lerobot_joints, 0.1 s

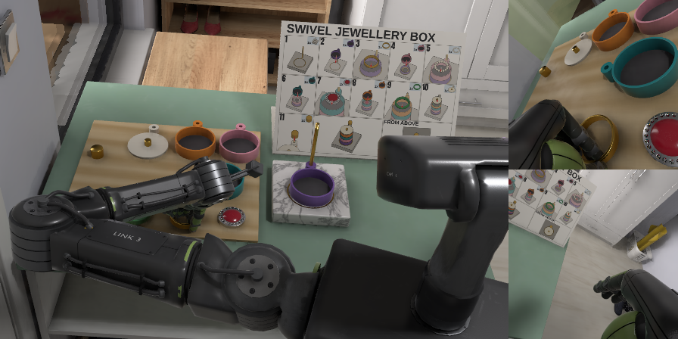R joints 125 45 -78 120 -86 100 -105, 380 -142 322, 0 0 -100, 100 0 0, 96, tips 15 -12 123, 21 106 124, 4 106 125, -13 107 122, -28 104 102. L joints 114 94 -127 132 42 -82 95, 356 441 23, 1 0 -100, -64 -77 0, 0, tips 15 -35 125, 17 -49 125, 6 -44 73, -10 -41 65, -22 -39 59. Torso joints 321. Base. Camera -504 105 951, 74 19 -65, 30 -95 7
{"right_j1.pos": 124.7, "right_j2.pos": 45.1, "right_j3.pos": -77.5, "right_j4.pos": 119.8, "right_j5.pos": -85.9, "right_j6.pos": 100.2, "right_j7.pos": -105.1, "right_grip.pos": 100, "right_thumb_x.pos": 15.0, "right_thumb_y.pos": -12.1, "right_thumb_z.pos": 123.1, "right_index_x.pos": 21.1, "right_index_y.pos": 105.7, "right_index_z.pos": 124.2, "right_middle_x.pos": 3.9, "right_middle_y.pos": 106.3, "right_middle_z.pos": 125.3, "right_ring_x.pos": -12.5, "right_ring_y.pos": 106.7, "right_ring_z.pos": 121.6, "right_little_x.pos": -28.1, "right_little_y.pos": 104.4, "right_little_z.pos": 102.2, "left_j1.pos": 114.1, "left_j2.pos": 94.2, "left_j3.pos": -127.0, "left_j4.pos": 131.6, "left_j5.pos": 42.4, "left_j6.pos": -82.1, "left_j7.pos": 94.7, "left_grip.pos": 0, "left_thumb_x.pos": 14.6, "left_thumb_y.pos": -35.1, "left_thumb_z.pos": 125.2, "left_index_x.pos": 17.0, "left_index_y.pos": -48.9, "left_index_z.pos": 124.9, "left_middle_x.pos": 6.2, "left_middle_y.pos": -43.8, "left_middle_z.pos": 72.9, "left_ring_x.pos": -10.1, "left_ring_y.pos": -40.8, "left_ring_z.pos": 64.7, "left_little_x.pos": -21.5, "left_little_y.pos": -39.2, "left_little_z.pos": 58.6, "t1.pos": 320.7, "forward.pos": 0.0, "left.pos": 0.0, "turn_left.pos": 0.0}

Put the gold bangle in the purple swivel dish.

{"right_j1.pos": 124.7, "right_j2.pos": 45.0, "right_j3.pos": -77.6, "right_j4.pos": 119.7, "right_j5.pos": -86.0, "right_j6.pos": 100.2, "right_j7.pos": -105.1, "right_grip.pos": 100, "right_thumb_x.pos": 14.9, "right_thumb_y.pos": -12.0, "right_thumb_z.pos": 123.1, "right_index_x.pos": 21.1, "right_index_y.pos": 105.6, "right_index_z.pos": 124.3, "right_middle_x.pos": 3.9, "right_middle_y.pos": 106.3, "right_middle_z.pos": 125.3, "right_ring_x.pos": -12.6, "right_ring_y.pos": 106.7, "right_ring_z.pos": 121.6, "right_little_x.pos": -28.2, "right_little_y.pos": 104.3, "right_little_z.pos": 102.2, "left_j1.pos": 113.8, "left_j2.pos": 94.1, "left_j3.pos": -127.4, "left_j4.pos": 131.4, "left_j5.pos": 41.8, "left_j6.pos": -81.9, "left_j7.pos": 95.1, "left_grip.pos": 0, "left_thumb_x.pos": 15.6, "left_thumb_y.pos": -51.1, "left_thumb_z.pos": 120.2, "left_index_x.pos": 19.0, "left_index_y.pos": -36.9, "left_index_z.pos": 119.9, "left_middle_x.pos": 6.2, "left_middle_y.pos": -43.8, "left_middle_z.pos": 69.9, "left_ring_x.pos": -10.1, "left_ring_y.pos": -40.8, "left_ring_z.pos": 61.7, "left_little_x.pos": -20.5, "left_little_y.pos": -39.2, "left_little_z.pos": 56.7, "t1.pos": 320.6, "forward.pos": 0.1, "left.pos": 0.0, "turn_left.pos": 0.0}
